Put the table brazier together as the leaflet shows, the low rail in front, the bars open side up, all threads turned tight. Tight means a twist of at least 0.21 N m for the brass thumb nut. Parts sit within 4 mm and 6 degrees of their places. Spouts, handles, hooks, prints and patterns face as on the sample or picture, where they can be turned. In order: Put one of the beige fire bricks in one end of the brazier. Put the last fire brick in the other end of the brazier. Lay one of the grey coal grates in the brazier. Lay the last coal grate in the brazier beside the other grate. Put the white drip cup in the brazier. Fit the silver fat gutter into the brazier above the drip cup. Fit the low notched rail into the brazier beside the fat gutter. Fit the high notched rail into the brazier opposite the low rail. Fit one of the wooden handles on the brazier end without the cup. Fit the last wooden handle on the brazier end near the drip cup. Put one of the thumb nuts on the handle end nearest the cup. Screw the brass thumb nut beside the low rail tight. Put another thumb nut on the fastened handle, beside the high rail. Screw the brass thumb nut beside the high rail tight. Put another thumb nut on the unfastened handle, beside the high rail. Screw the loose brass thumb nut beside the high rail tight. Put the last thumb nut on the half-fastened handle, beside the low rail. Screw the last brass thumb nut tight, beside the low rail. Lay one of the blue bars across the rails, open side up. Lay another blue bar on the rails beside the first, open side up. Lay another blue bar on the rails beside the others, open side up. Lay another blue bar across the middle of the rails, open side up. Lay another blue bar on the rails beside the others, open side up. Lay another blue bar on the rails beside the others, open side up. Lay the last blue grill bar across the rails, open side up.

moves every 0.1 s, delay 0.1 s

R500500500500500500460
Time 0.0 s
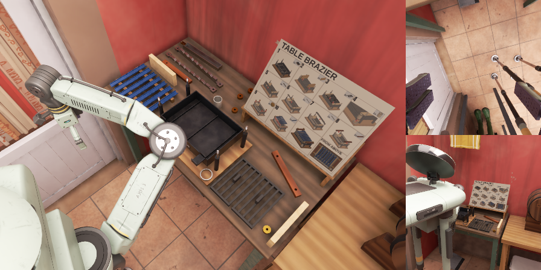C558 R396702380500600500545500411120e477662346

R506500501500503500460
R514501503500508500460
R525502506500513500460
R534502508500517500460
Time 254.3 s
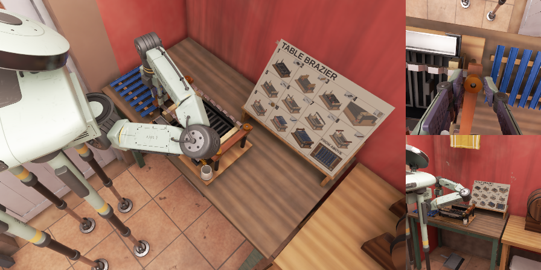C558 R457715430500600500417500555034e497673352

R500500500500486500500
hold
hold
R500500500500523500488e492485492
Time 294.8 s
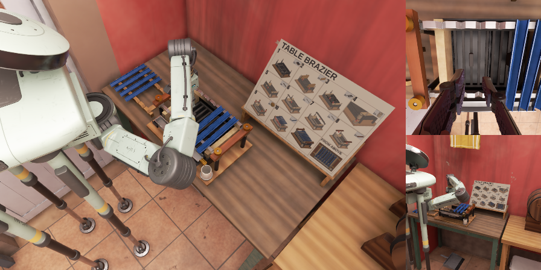C558 R484708420505600503567499426029e480663329

R459502540499500502500e531501552
R460505539e529503556
R461510538500500502500e524505557
R460514538500500502500e520505560
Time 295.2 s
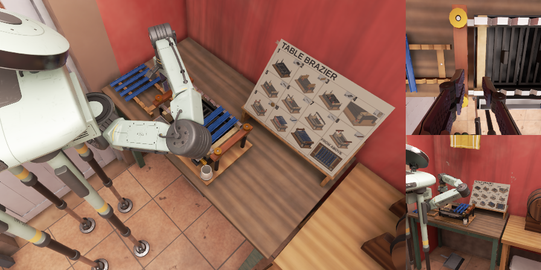C558 R468709437504600502567499426029e491661349

R463519537e518511562
R465524535500500501500e514513561
R465528534
R466529533500500501500e504513557
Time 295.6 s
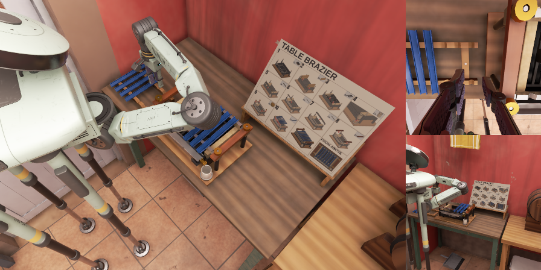C558 R453716452502600501567499426029e499664375

R466530534e503521559
R468531533500499502500
R472529528
R477527522500500501500
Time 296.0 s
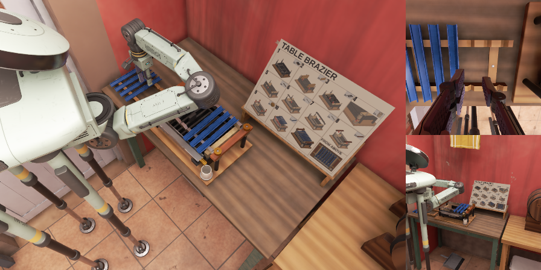C558 R440727464501600500567499426029e500670399

R486523514
R494520507
R499512502
hold
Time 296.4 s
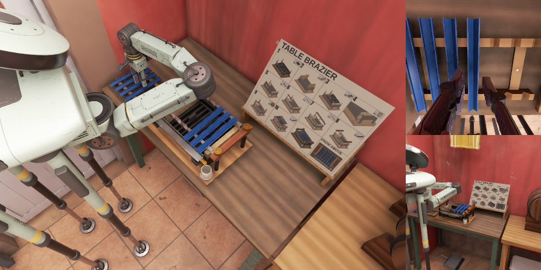C558 R432738472500600499567499426029e498674410

hold
hold
R501507500
R500514500
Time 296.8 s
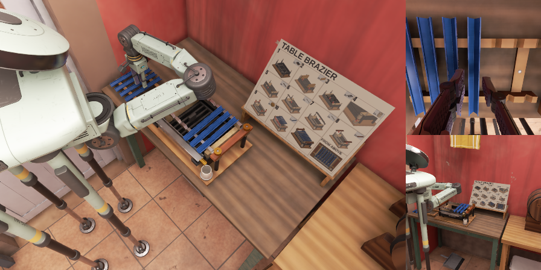C558 R432740472500600500567500426029e498674410

R500517500e501506502
R500515500e500504502
R500511500e500503501
R500508500e500503501
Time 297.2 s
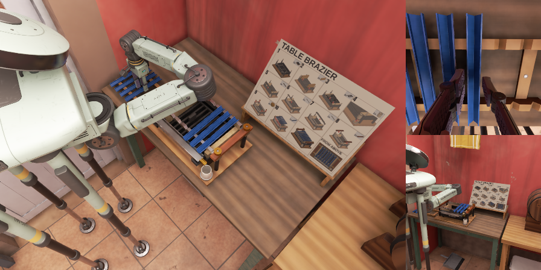C558 R432746472500600500567500426029e498676411

R500504500
R500502500
hold
R500500500500500500488
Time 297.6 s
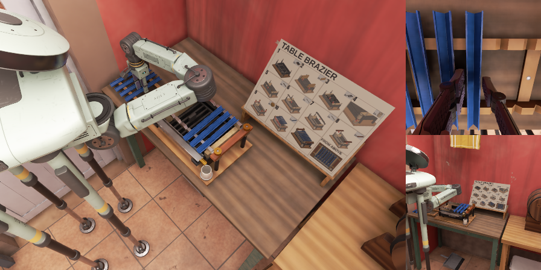C558 R432748472500600500567500426029e498677411

hold
hold
hold
hold
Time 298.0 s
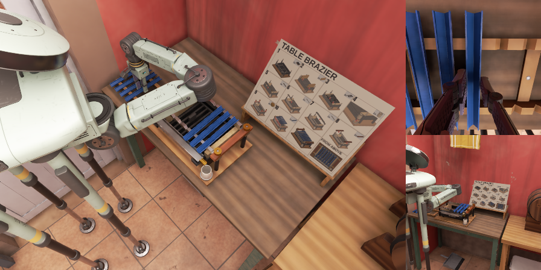C558 R432748472500600500567500426022e498677411

hold
R500500500500500500494
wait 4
R500490500
R501478499
R508466493
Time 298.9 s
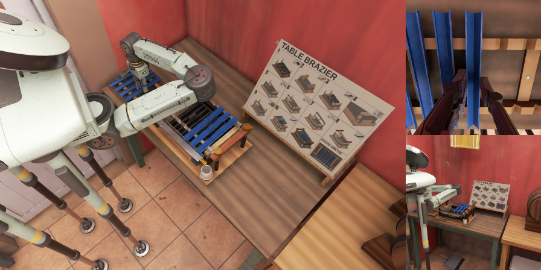C558 R432747472500600500567500426021e498677411

R516458485
R525458476501500499500e506483458
R531461470e507486449
R534463466e506491444
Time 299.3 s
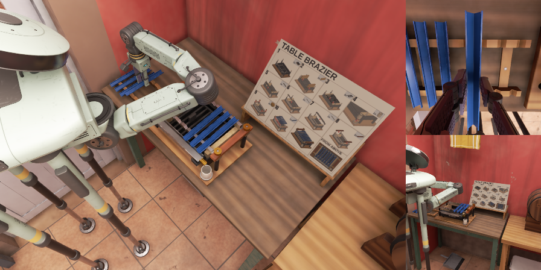C558 R438731467500600501567500426021e500671401

R535463466500500499500
R535463466
R535465466500500499500
R537470464500500499500e495503449
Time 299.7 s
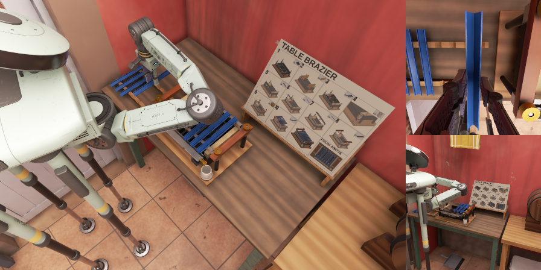C558 R450718455501600503567501426021e501669378

R539477462e487495443
R542487460500500498500e484499438
R542496459e479501437
R545503457501500498500e472501437
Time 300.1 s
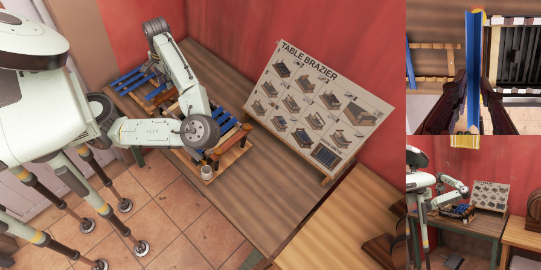C558 R467706438503600503568501426021e497669355

R544505458e470503442
R543506458e469504448
R540507461500500499500e471505457
R534510468500501498500e477508466
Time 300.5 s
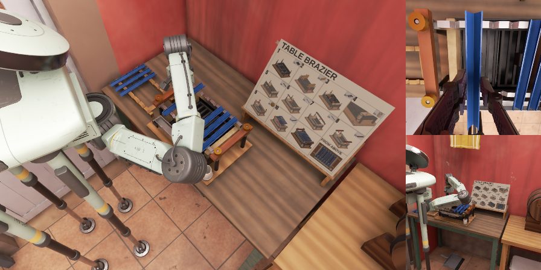C558 R485708420504600505568501426021e485672331

R524514477e482505477
R514516487500500499500e485497485
R506516495e490495492
R501510499
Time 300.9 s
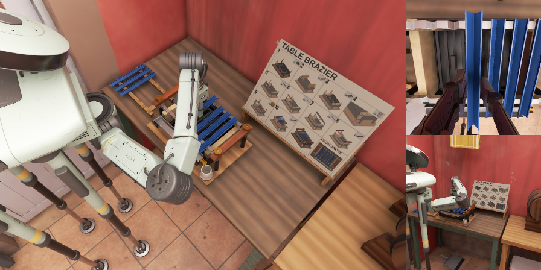C558 R495713410505600505567500426021e477673320

hold
hold
hold
R499504501
R499509500
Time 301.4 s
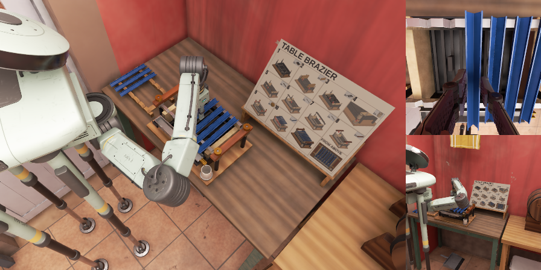C558 R496715410506600505567500426021e476673319

R499511500
R500508500
R500504500
hold
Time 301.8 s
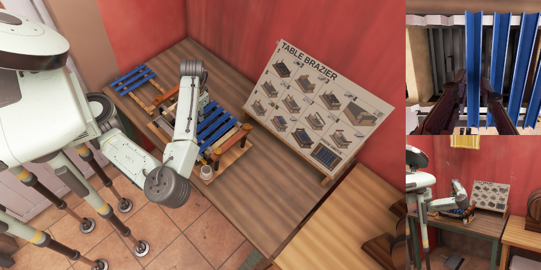C558 R495719410506600505567500426021e476675319

hold
R500501500500500500510
R500501500500500500503
R500495500
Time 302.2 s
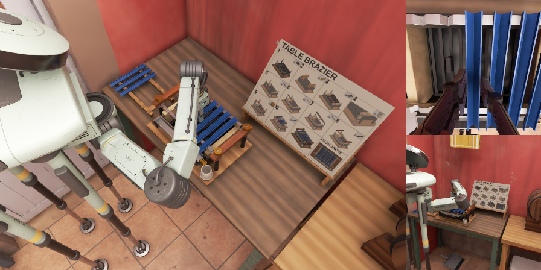C558 R495720410506600505567500426023e476675319

R500483500
R496475504500500500504
R490474510e502481510
R481479519e505477517
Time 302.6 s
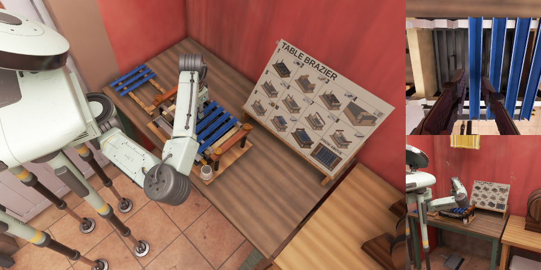C558 R494712411506600506567500426027e476672320

R471488528499500501500e510476525
R464496535e515478532
R461499539499500501500e522485539
R461500539e526492545
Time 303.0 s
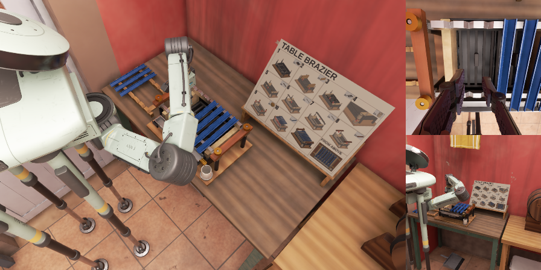C558 R482708423505600504567499426029e480663329

R459501540500500502500e529499551
R460504540500500502500e528502556
R460508540e527507561
R461513539499500501500e522506563
